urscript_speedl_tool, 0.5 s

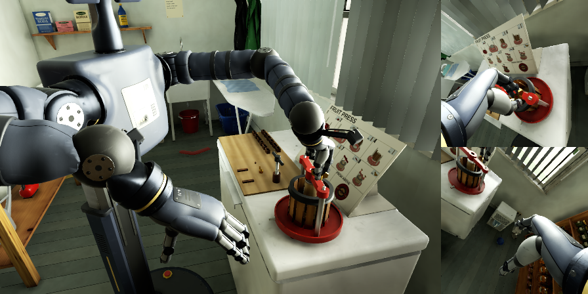R -44 341 301, 0 100 0, 99 0 16, 96, tips 15 -12 123, 21 106 124, 4 106 125, -13 107 122, -28 104 102. L 256 419 622, -1 100 0, -65 0 -76, 8, tips 15 -33 124, 24 -56 126, 6 -56 126, -10 -43 56, -22 -41 51. Base. Camera 667, -2 46 89, 100 5 0

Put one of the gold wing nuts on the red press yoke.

speedl(in_tool([0.000, 0.000, 0.000, 0.00, 0.00, 0.00]), a=5) # right
rq_move(0) # right
set_thumb([0.000, 0.000, 0.000]) # right
set_index([0.000, 0.000, 0.000]) # right
set_middle([0.000, 0.000, 0.000]) # right
set_ring([0.000, 0.000, 0.000]) # right
set_little([0.000, 0.000, 0.000]) # right
speedl(in_tool([0.031, 0.014, 0.012, 0.00, -0.02, -0.05]), a=5) # left
rq_move(255) # left
set_thumb([0.000, 0.000, 0.000]) # left
set_index([0.000, 0.000, 0.000]) # left
set_middle([0.000, 0.000, 0.000]) # left
set_ring([0.000, 0.000, 0.000]) # left
set_little([0.000, 0.000, 0.000]) # left
set_base([0.000, 0.000, 0.000])
